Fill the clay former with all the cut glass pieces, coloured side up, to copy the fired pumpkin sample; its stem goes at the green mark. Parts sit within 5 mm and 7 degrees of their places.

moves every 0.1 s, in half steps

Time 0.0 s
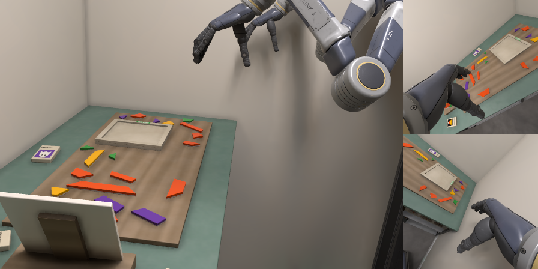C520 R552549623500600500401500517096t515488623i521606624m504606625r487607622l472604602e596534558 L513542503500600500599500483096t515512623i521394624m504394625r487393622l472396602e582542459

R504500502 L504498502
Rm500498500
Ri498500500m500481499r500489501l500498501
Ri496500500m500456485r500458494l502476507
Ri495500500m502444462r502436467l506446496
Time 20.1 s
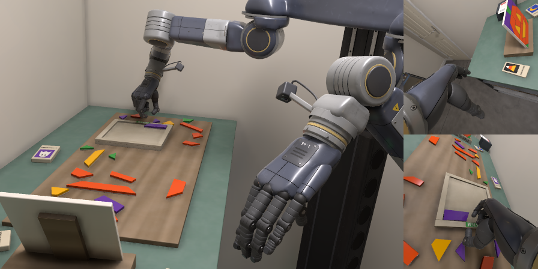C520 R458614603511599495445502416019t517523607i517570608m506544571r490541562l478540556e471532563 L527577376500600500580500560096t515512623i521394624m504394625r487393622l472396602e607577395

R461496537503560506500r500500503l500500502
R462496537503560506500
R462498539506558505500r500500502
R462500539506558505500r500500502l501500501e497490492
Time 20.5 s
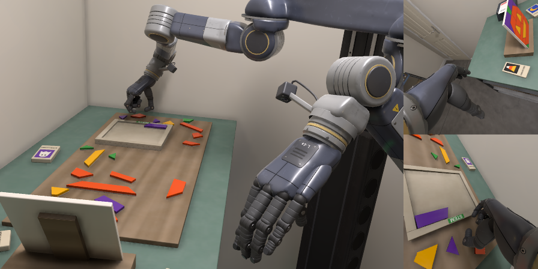C520 R448614611505600494414501449019t516523607i517571608m506543574r490541565l478540558e471529565 L527577376500600500580500560096t515512623i521394624m504394625r487393622l472396602e606578395

R461502537506558505500e495488486
R461504537508558503500e494488481
R461506537508558503500l500499501e492496477
R461508535508558503500e490502473
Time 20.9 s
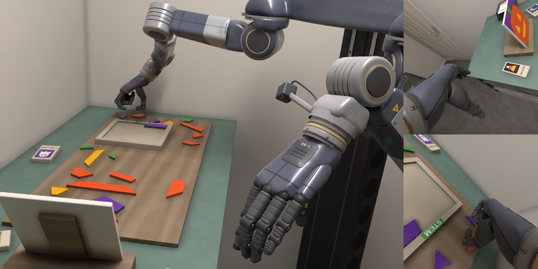C520 R439615620501600497400500491019t516523607i517571608m506543574r490541566l479540559e470527562 L527578376500600500580500560096t515512623i521394624m504394625r487393622l472396602e606578395

R469514527506548501500e492506477
R478518520504534500500
R489512511504518500500
hold
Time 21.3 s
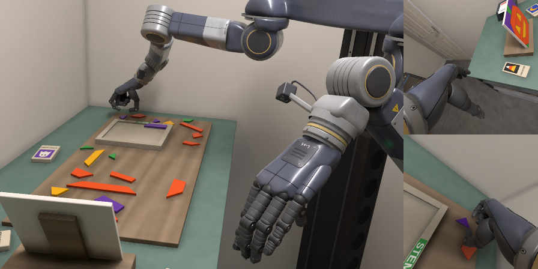C520 R433618625500600499402500518019t516523607i517571608m506543574r490541566l479539560e469529559 L527577376500600500580500560096t515512623i521394624m504394625r487393622l472396602e606578395

hold
hold
hold
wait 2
R495514493t500502499i500499500
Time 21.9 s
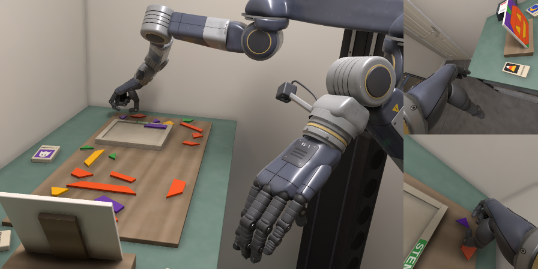C520 R433618625500600500402500518019t516523607i517571608m506543574r490541566l479539560e469529558 L527577376500600500580500560096t515512623i521394624m504394625r487393622l472396602e606578395

R487526487t501504499i501496499m500500499r500500498l500500499
R491528487t500501500i500499500m500500501r500499500l501500500
R497520494500500500500t500503499i500497499m500500499r500500499l500500499
R500510496t500499500i500499500m500500501r500500501l500500501
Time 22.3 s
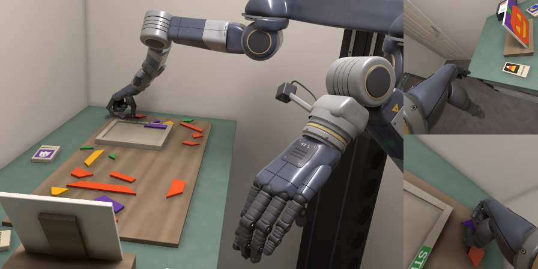C520 R431623623500600500402500518016t517525606i517568607m506543574r490540566l479539559e469533557 L527578376500600500580500560096t515512623i521394624m504394625r487393622l472396602e606578395

Rt500502499i500497499m500500499r500500499l500500499
R502498500t500499500i500500501m500500501r500500501l500500501
Ri500501501
Rt500503501i500497501
Ri501495500
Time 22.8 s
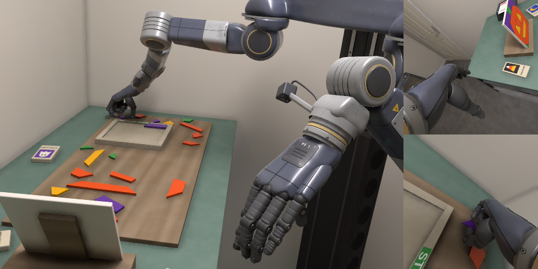C520 R431624622500600500402500518014t517526606i517567608m506543574r490540566l478539560e469533557 L527577376500600500580500560096t515512623i521394624m504394625r487393622l472396602e606578395

Rt501504500
hold
Rt501501499i500498499m500500499r500500499l501500499
Rt500503498i500497498m500500497r500500497l501500497
